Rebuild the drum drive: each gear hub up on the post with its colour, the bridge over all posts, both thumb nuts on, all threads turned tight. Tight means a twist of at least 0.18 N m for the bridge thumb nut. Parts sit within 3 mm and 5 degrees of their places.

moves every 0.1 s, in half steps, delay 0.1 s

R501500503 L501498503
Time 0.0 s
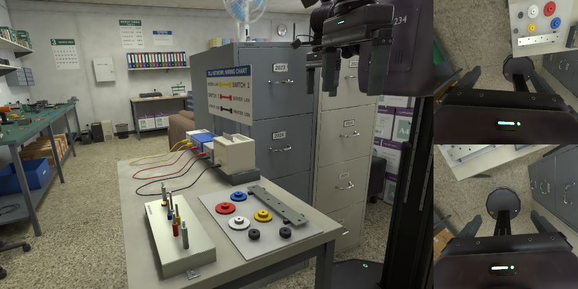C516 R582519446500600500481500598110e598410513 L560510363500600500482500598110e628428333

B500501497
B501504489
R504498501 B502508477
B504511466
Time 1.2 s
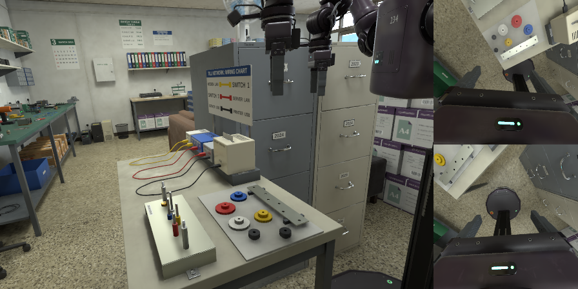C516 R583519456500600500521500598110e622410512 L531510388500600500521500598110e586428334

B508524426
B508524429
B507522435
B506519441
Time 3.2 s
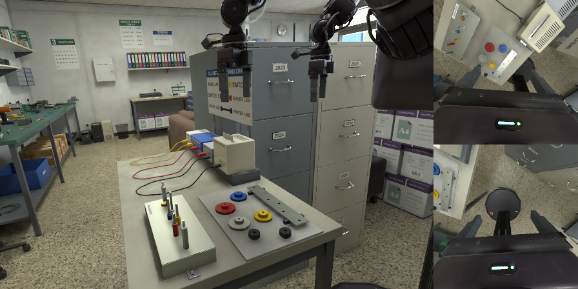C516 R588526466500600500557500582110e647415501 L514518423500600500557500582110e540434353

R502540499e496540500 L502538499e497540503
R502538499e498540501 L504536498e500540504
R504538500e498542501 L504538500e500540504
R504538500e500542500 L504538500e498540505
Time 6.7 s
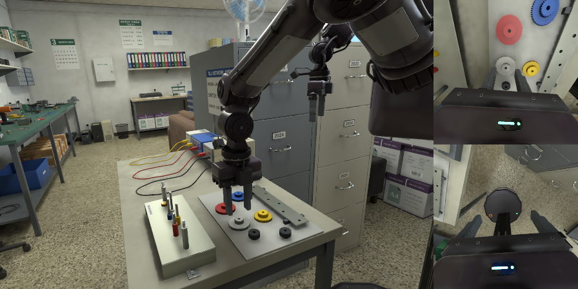C516 R588541466500600500557500582110e647432501 L510581384500600500592500539040e540472329

hold
L504510500
L504522500
L502526499
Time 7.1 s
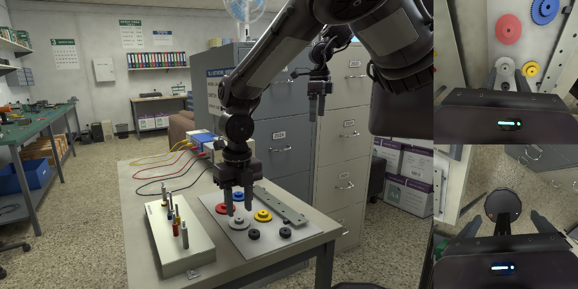C516 R588541466500600500557500582110e647432501 L511583385500600500592500539040e540472330

L502526499
L504520498
L502512499
hold
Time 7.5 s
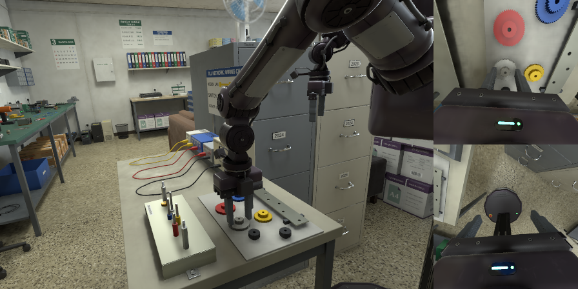C516 R588541466500600500557500582110e647432501 L510588384500600500592500539040e538474331

hold
L504498500501500502460
L504498500
hold
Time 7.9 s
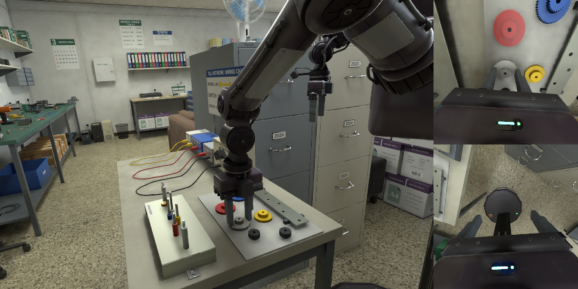C516 R588541466500600500557500582110e647432501 L510589384500600500592500539040e538474331

hold
hold
hold
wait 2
L502482499
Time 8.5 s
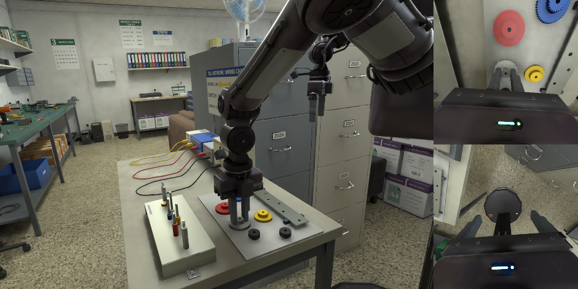C516 R588541466500600500557500582110e647432501 L510589384500600500592500539020e538474331

L500464500
L494444502
L482432504
L455428507
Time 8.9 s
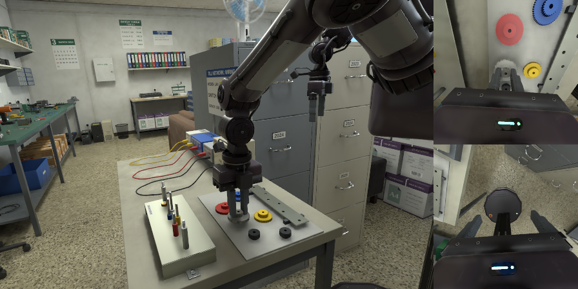C516 R588541466500600500557500582110e647432501 L510584384500600500592500540020e540472329

L427432512
L411442517
L403456518
L402474516
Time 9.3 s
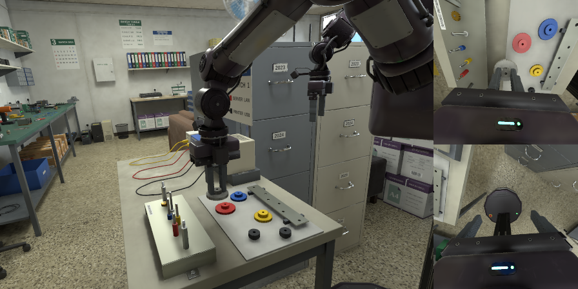C516 R588541465500600500557500582110e647432501 L497569386500600500592500540020e539465336

L404488516
L421498513
L439502511
L460502509
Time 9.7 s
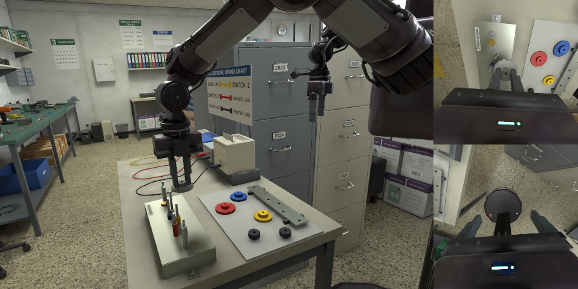C516 R588541466500600500557500582110e647432501 L474564391501600500592499539020e532463352

L477500503
L494500501
L500498500
hold
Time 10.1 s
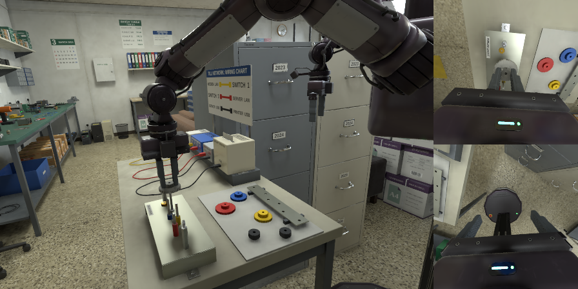C516 R588541466500600500557500582110e647432501 L467565392500600500592500539020e530465357

hold
L504500500
L504504498
L504508498
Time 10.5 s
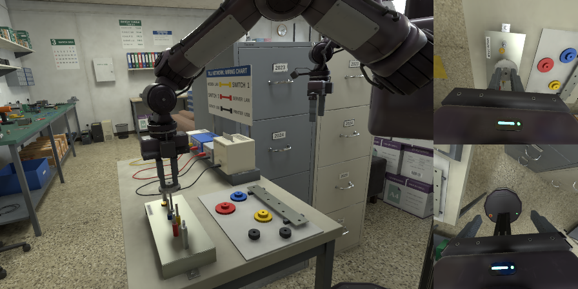C516 R588541466500600500557500582110e647432501 L467565392500600500592500539020e530465357

L502510499
L503514501
L503518501
L504526500
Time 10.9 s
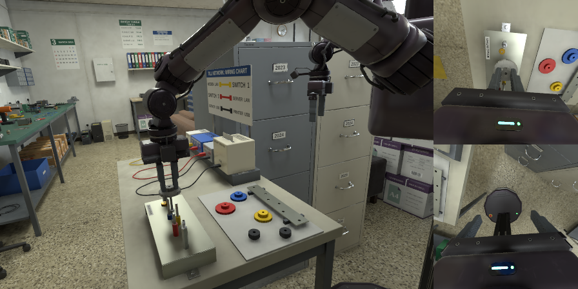C516 R588541466500600500557500582110e647432501 L467568392500600500592500539020e529466357

L504530500
L504530498
L504528498
L504522500
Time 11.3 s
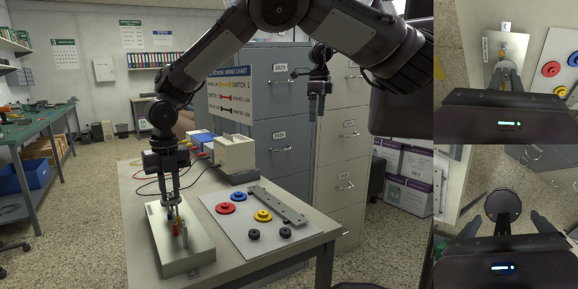C516 R588541466500600500557500582110e647432501 L467575392500600500592500539020e527469358

L504518500
L504512498
L504506498500500500520
L504502500
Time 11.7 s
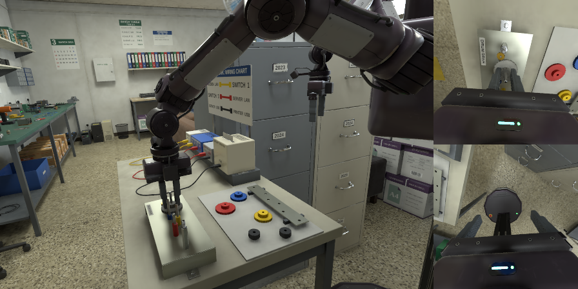C516 R588541466500600500557500582110e647432501 L467579392500600500592500539020e526472358

hold
hold
hold
hold
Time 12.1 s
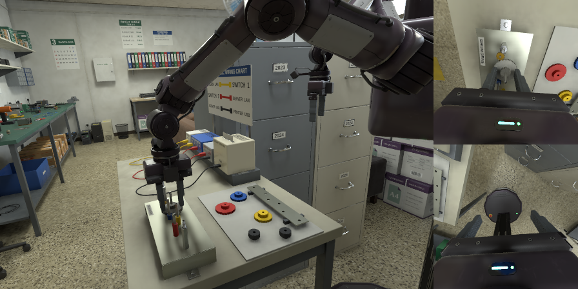C516 R588541466500600500557500582110e647432501 L467580391500600500592500540037e526472358

hold
hold
L502476499
L503454501
L511434506
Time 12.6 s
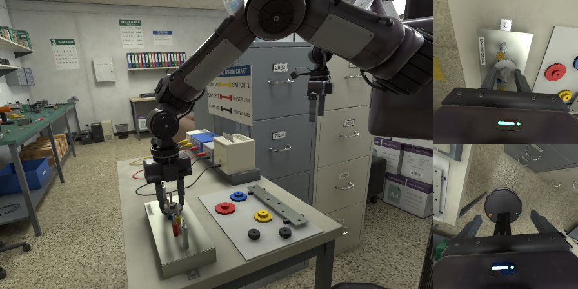C516 R588541466500600500557500582110e647432501 L467578391500600500592500540040e527471358

L524426511
L551446528
L576476545
L588504551
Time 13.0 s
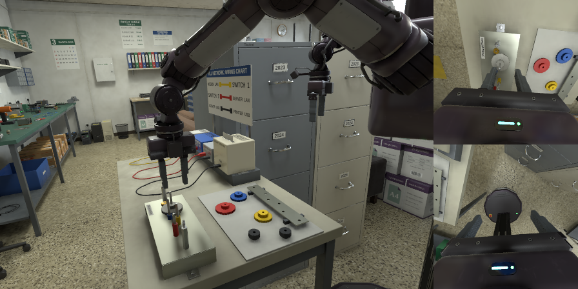C516 R588541466500600500557500582110e647432501 L471566394499600500592500540040e531464354

L589522553
L587536549499500498500
L584542548
L580542548
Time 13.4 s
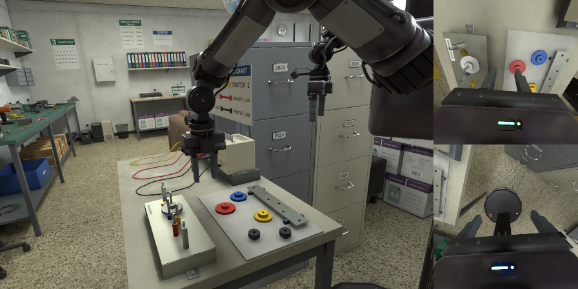C516 R588541466500600500557500582110e647432501 L492569406500600500592500540040e532463353

L576540545
L567534538
L552524530
L535514520
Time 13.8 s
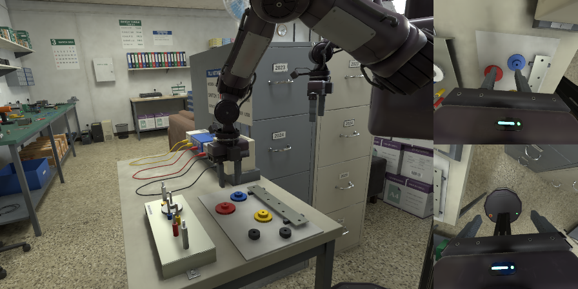C516 R588541466500600500557500582110e647432501 L508579416500600499592500540040e529466358

L522508510
L511504506
hold
L502498499
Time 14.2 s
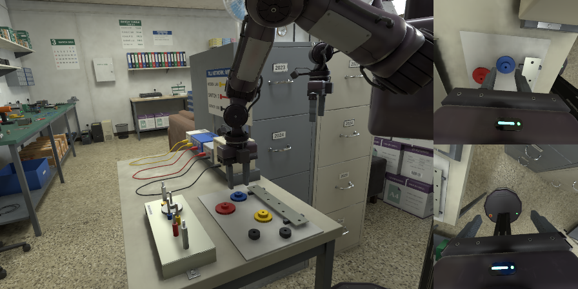C516 R588541466500600500557500582110e647432501 L513581419500600500592500539040e528467360

hold
hold
hold
L503510501
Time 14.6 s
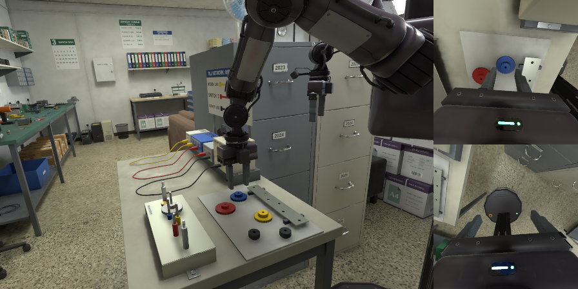C516 R588541466500600500557500582110e647432501 L513581419500600500592500539040e528467360

L503522501
L501526502
L501526502
L502520499
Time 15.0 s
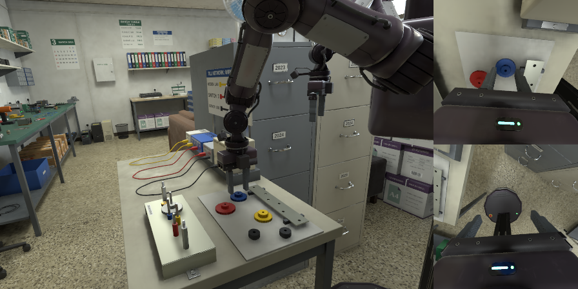C516 R588541466500600500557500582110e647432501 L513586419500600500592500539040e527469362

L502510499
L503502501
hold
hold
L502498499500500500460
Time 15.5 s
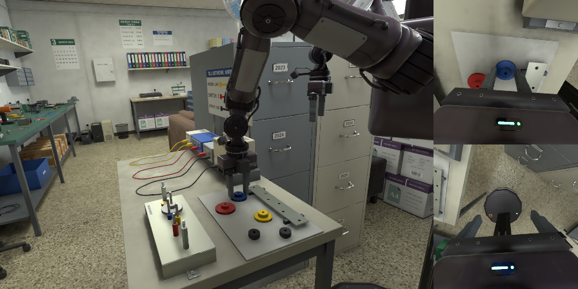C516 R588541466500600500557500582110e647432501 L513589419500600500592500539040e526470363

hold
hold
hold
hold
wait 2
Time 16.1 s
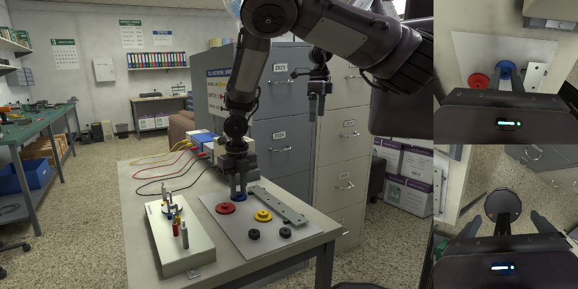C516 R588541466500600500557500582110e647432501 L513588419500600500592500539022e526470363

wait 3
L503486501
L502470499
L498452496
L491440489
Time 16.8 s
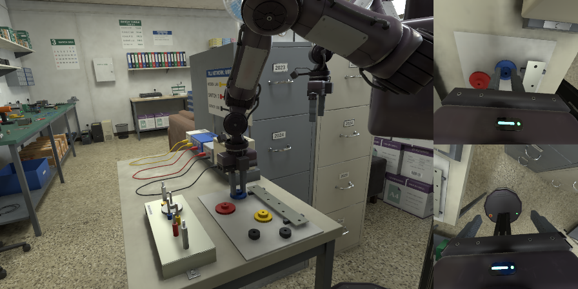C516 R588541466500600500557500582110e647432501 L512585419500600500592500539022e527469362

L472438475
L452442460
L438454448
L432466444
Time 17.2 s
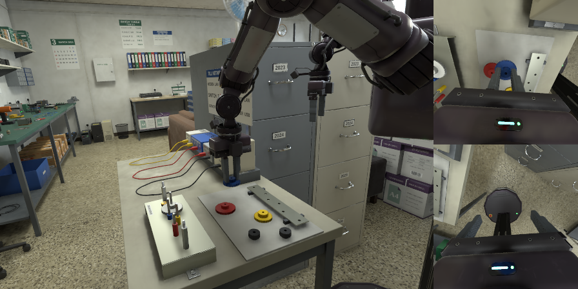C516 R588541466500600500557500582110e647432501 L508574415500600500592500539022e531464354

L431470443
L431470443
L431474443
L431480443
